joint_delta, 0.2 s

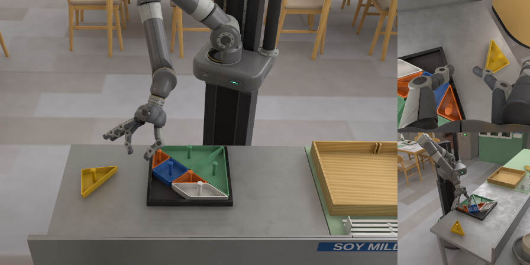R joints 66 44 54 137 36 -36 33, 591 -105 134, 68 -3 -73, 4 -100 7, 42, tips 0 -34 176, 30 125 157, 0 32 179, -30 125 157. Torso joints 846. Base. Camera 1762 596 1301, -73 -29 -62, -40 92 3

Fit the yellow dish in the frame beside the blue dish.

R437497461459610433553500t500500500i500500500m500500500r500500500 B500500500
